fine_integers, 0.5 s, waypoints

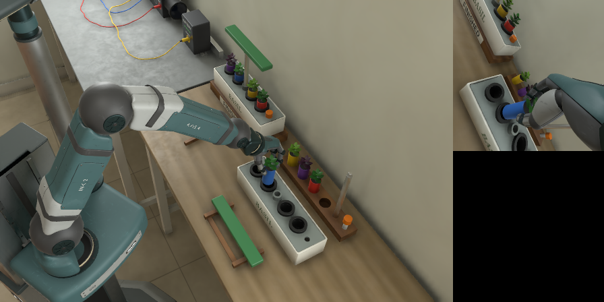R 315 519 158, 22 -4 -97, 16 99 0, 28, tips 15 25 124, 21 68 126, 4 68 126. Base. Camera 661 -203 1154, -37 54 -76, 82 57 0
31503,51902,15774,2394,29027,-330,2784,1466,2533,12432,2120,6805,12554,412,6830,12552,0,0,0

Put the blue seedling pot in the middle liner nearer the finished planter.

31672,51964,14111,2089,28661,313,1317,1464,3342,12250,2093,6280,12443,424,6508,12462,-2,0,4
